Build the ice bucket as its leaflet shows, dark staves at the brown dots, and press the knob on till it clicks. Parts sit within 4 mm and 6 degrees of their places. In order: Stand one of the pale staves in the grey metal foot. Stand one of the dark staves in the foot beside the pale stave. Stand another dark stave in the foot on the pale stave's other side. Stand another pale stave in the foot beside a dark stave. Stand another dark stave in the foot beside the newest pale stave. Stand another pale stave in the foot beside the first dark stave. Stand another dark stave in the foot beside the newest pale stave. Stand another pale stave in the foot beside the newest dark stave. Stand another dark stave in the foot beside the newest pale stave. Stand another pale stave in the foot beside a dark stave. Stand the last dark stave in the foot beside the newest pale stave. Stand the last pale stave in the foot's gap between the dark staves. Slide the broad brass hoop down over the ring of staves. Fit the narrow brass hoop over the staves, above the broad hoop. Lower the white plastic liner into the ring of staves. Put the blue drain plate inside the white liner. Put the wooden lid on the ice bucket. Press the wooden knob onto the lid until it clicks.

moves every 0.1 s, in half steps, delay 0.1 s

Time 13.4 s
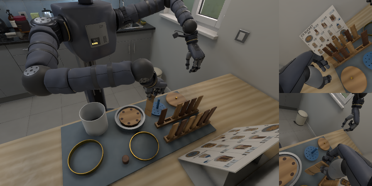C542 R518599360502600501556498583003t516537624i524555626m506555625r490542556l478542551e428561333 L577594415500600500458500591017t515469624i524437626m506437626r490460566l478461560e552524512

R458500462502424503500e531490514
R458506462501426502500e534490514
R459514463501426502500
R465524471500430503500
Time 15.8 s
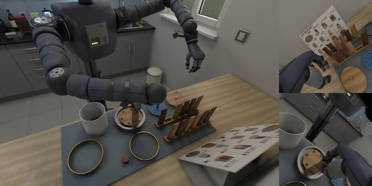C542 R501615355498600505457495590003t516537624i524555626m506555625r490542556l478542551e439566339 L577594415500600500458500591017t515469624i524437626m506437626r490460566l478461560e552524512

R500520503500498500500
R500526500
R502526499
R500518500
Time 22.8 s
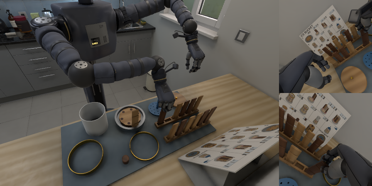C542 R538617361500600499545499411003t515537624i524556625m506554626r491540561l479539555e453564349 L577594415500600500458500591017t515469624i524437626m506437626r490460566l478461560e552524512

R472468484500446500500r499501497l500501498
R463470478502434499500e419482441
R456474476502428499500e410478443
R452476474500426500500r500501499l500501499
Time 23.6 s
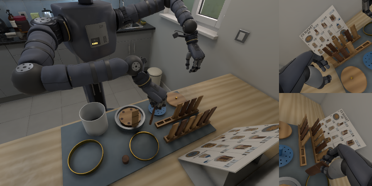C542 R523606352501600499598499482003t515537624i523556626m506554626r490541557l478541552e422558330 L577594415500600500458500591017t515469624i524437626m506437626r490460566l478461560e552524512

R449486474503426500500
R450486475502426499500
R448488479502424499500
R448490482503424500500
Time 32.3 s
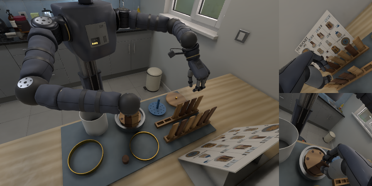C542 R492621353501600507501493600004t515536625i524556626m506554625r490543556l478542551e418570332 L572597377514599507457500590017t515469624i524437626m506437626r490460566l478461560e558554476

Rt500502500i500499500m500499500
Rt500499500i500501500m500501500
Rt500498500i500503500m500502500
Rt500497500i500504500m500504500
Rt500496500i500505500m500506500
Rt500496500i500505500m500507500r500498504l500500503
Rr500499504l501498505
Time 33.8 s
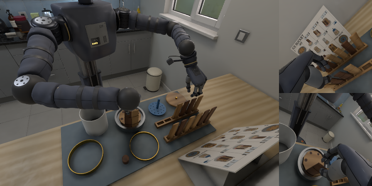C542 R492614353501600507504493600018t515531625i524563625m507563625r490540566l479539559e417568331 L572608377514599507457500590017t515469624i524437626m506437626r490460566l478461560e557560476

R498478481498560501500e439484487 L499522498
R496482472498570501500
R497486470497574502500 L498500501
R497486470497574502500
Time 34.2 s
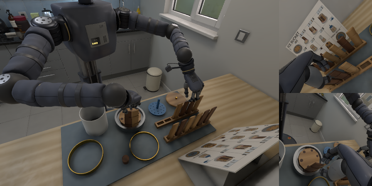C542 R492610349502600505544495589018t515531625i524563626m507563625r490540566l479539560e405565328 L572615377514599507457500590017t515469624i524437626m506437626r490460566l478461560e557563476

R498486468498574501500
R500488467498576501500e448474498
R500488467497576502500
R497486467498574501500
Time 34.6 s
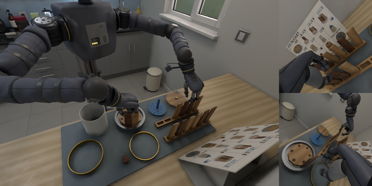C542 R492607342502600502585497552018t515531625i524563626m507563625r490540566l479539560e393561327 L572615377514599507457500590017t515469624i524437626m506437626r490460566l478461560e557563476

R497488470500570503500
R499488473500560503500
R500492477500546503500
R501494484500526500500
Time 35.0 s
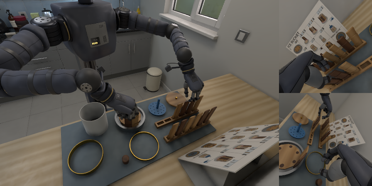C542 R491605335501600500600499504018t515531625i524563626m507563625r490540566l479539560e388557327 L572614377514599507457500590017t515469624i524437626m506437626r490460566l478461560e557563476

R500496490500510500500
R499498493
hold
hold
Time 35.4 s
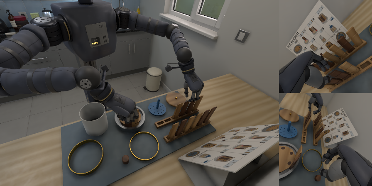C542 R491604332500600500600500492018t515531625i524563626m507563625r490540566l479539560e387557327 L572615377514599507457500590017t515469624i524437626m506437626r490460566l478461560e557563476

hold
hold
R500500503
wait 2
L500502500
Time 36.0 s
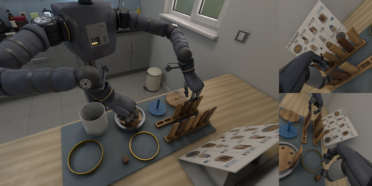C542 R492604333500600500600500492018t515531625i524563625m507563625r490540566l479539560e387557327 L572615377514599507457500590017t515469624i524437626m506437626r490460566l478461560e557563476

L500518500500502500500
L497536500
L497542500502502499500e498512497
L497534500t500496500i500505500m500505500
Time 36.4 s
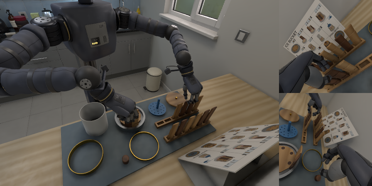C542 R492604333500600500600500492018t515531625i524563625m507563625r490540566l479539560e387557327 L572620377514599507458500591017t515469624i524437626m506437626r490460566l478461560e556565476

L500520500t500495500
Lt500495500i500506500m500506500
Lt500496500i500506500m500506500
Lt500496500i500506500m500506500
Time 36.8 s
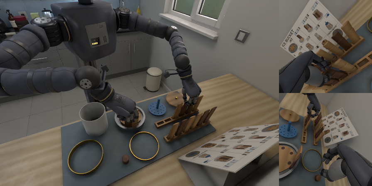C542 R492604333500600500600500492018t515531625i524563626m507563625r490540566l479539560e387557327 L572623377515599507458500591007t515464624i524442626m506443626r490460566l478461560e556566476

Lt499500500i500506499m500503499
Lt500496499i499502499
Lt501491497i499502499m500503498r500499498l501500498
L501496502t502489496r500500497
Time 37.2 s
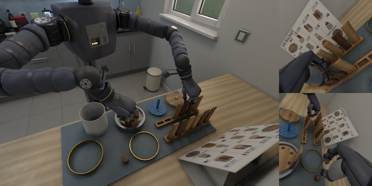C542 R492604333500600500600500492018t515531625i524563626m507563625r490540566l479539560e387557327 L571623377515599507458500591004t515465625i524446626m506445626r490460566l478461559e556566476

L500478503i499504499m500505498r500500497l501500497
L498460501500502500500t501491497i499505498r500500497
L498458501500510500500i499506498r500500497l501500497
L494462505500520500500r500500497
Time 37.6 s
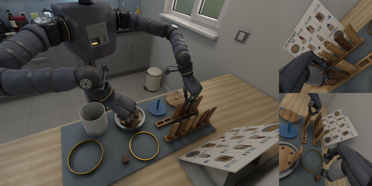C542 R492604333500600500600500492018t515531625i524563626m507563625r490540566l479539560e387557327 L572618377515599507459500591003t515463624i524445626m506446626r490460562l479461556e557564476

L482462516500538500500
L472460529500554500500i499505498r500499497l500500498
L459460539498566501500
L451464541498572501500e504486550
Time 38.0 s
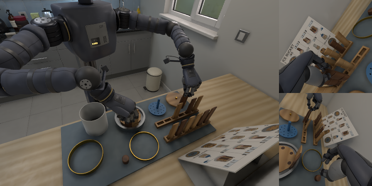C542 R492604333500600500600500492018t515531625i524563626m507563625r490540566l479539560e387557327 L567610381517599502490500600003t515463624i524446626m506445626r491460559l479461554e558561483

L443468534498574501500r499499498l500499498e502490532
L438472521500574503500e501492512
L436480499501574502500
L437484478501576502500r500498499l500499499
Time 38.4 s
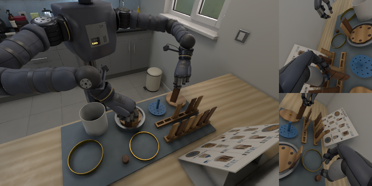C542 R492604333500600500600500492018t515531625i524563626m507563625r490540566l479539560e387557327 L555603387515599493543500590003t515463624i524446626m506445626r490459557l479460552e559559490

L439492461500576503500
L443498453500574503500
L446504450501574502500
L449508451500574500500
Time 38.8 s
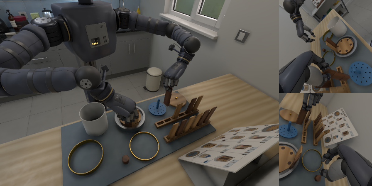C542 R492604333500600500600500492018t515531625i524563626m507563625r490540566l479539560e387557327 L542602378507599486585501553003t515463624i524446626m506445626r490457556l478459551e557561476

L448510452498574501500e462500393
L444512454498574501500e453494387
L443514456500574500500e440490387
L444516457500572500500
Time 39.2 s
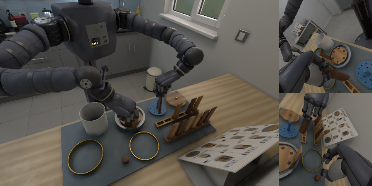C542 R492604333500600500600500492018t515531625i524563625m507563625r490540566l479539560e387557327 L530604368497599484600503500003t515463624i524446626m506445626r490457556l478459551e549562452

L447516460500570500500
L447520465502564499500e406482398
L450522471502550499500e412480419
L456522476499534498500
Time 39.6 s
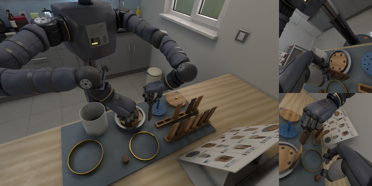C542 R492604332500600500600500492018t515531625i524563626m507563625r490540566l479539560e387557327 L518608360490599488588503452003t515463624i524446626m506445626r490457556l478459551e531559428

L472518486499516498500
L486512495
L498506501500500500500
hold
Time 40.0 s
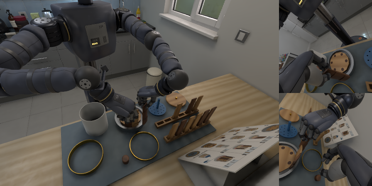C542 R491604333500600500600500492018t515531625i524563625m507563625r490540566l479539560e387557327 L512612357489599489582503443003t515463624i524446626m506445626r490457556l478459551e521559421

hold
hold
L488504507500500503500
L478508514501500504500
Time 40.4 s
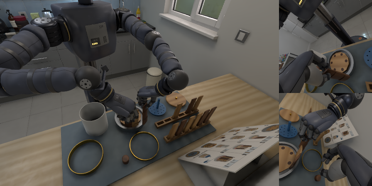C542 R491604333500600500600500492018t515531625i524563625m507563625r490540566l479539560e387557327 L512612357489599489582503443003t515463624i524446626m506445626r490457556l478459551e521559420

L478510517501500504500
L483508513501500504500e518504517
L489508509e511496507
L494508502e502498503
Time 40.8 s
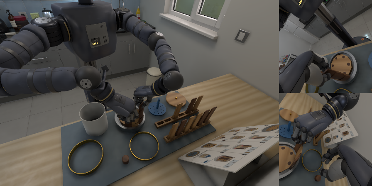C542 R492604333500600500600500492018t515531625i524563626m507563625r490540566l479539560e387557327 L508614360486598489582506443003t515463624i524446626m506445626r490457556l478459551e526561424

L498506501498500501500e504500502
hold
hold
hold
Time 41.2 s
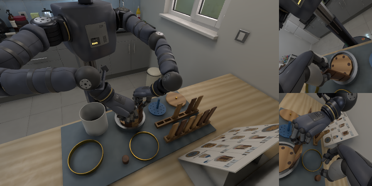C542 R492604333500600500600500492018t515531625i524563625m507563625r490540566l479539560e387557327 L507615360485598489582506443003t515463624i524446626m506445626r490457556l478459551e527561425

hold
hold
L500502500
L500510500
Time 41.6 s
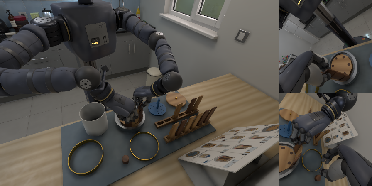C542 R491604333500600500600500492018t515531625i524563625m507563625r490540566l479539560e387557327 L507615360485598489582506443003t515463624i524446626m506445626r490457556l478459551e527561425

L500518500
L500524500
L500526500
L498518501
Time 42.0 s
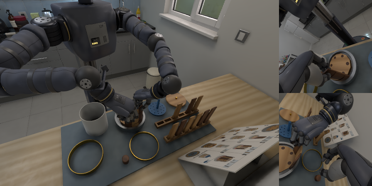C542 R492604333500600500600500492018t515531625i524563626m507563625r490540566l479539560e387557327 L507618360485598489582506443003t515463624i524446626m506445626r490457556l478459551e526563425

hold
L500502500500498500500
hold
Lt501494499i499503499
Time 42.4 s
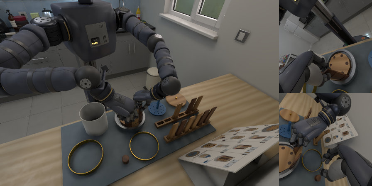C542 R491604333500600500600500492018t515531625i524563626m507563625r490540566l479539560e387557327 L507620360485598489582506443002t515463624i524446626m506445626r490457556l478459551e525564425

Lt500498500i500501500m500501500
Lt500501500i500499500m500499500
Lt500502500i500498500m500497500
Lt500503500i500496500m500496500
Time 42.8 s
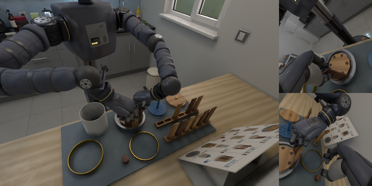C542 R491604333500600500600500492018t515531625i524563625m507563625r490540566l479539560e387557327 L507620360485598489582506443005t515465624i524445626m506445626r490457556l478459551e526564425

Lt500504500i500495500m500495500
Lt500504500i500493500m500493500r500502504l500500503
Lt500502500r500501504l500501503
Lm500497500r500502507l501502506
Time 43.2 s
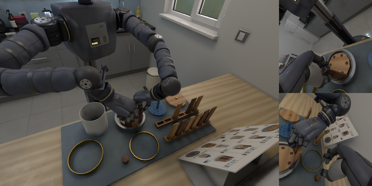C542 R492604333500600500600500492018t515531625i524563626m507563625r490540566l479539560e387557327 L507621360485598489582506443015t515469624i524439626m506438626r490458558l478459552e525564425

Ll500501504
L500496500r500500504l500500503
L500478500r500500502l500500502
L501460502r500500502l501501502
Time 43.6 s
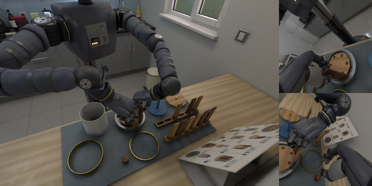C542 R492604333500600500600500492018t515531625i524563626m507563625r490540566l479539560e387557327 L507620360485598489582506443018t515469625i524437626m506436626r490459564l478460557e525564425

L505462504502490499500l501500501
L514472505502478499500r500500502l501500501
R501500502 L528480506502460499500l500500501e549490540
L540482509503444498500
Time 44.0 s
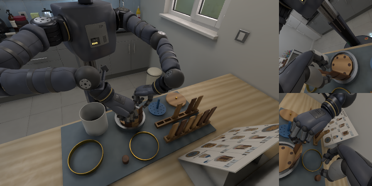C542 R491604333500600500600500492018t515531625i524563625m507563625r490540566l479539560e387557327 L509613361487598488588506453018t515469625i524437626m506436626r490459566l479461559e530561427

L550482512504432499500
L553482512504428499500
L554484514504428499500e557488580
L553486512504428499500
